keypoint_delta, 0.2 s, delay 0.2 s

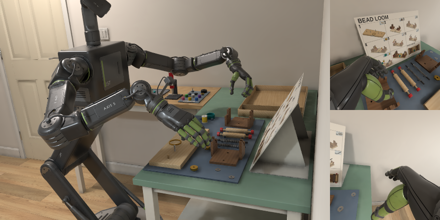R 58 424 969, 41 90 10, 62 -20 -76, 96, tips 15 -12 123, 21 106 124, 4 106 125, -13 107 122, -28 104 102. L 300 439 1489, -37 81 -46, -80 -2 60, 42, tips 15 -18 124, 21 -75 126, 4 -75 125, -12 -76 122, -27 -79 109. Base. Camera 608, -3 31 95, 100 9 0

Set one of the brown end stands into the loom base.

R497513491508497503507494503t500500500r500500500 L530521494513500491492499508t500493500i500507500m500507500r500507500l500509500 B500500500
